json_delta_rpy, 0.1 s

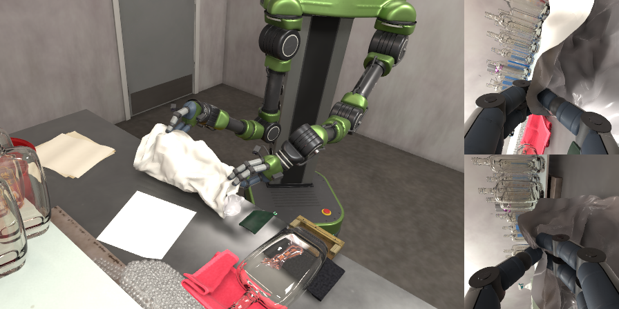R 435 -622 883, 80 -58 -13, -17 -1 -98, 0, tips 0 -5 145, 12 3 147, -12 2 147. L 633 -439 843, 40 -91 -7, -22 -2 -98, 0, tips 0 4 146, 12 -4 147, -12 -5 147. Camera 1350 -570 1403, -83 13 -55, 11 99 7

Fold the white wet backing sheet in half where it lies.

{}
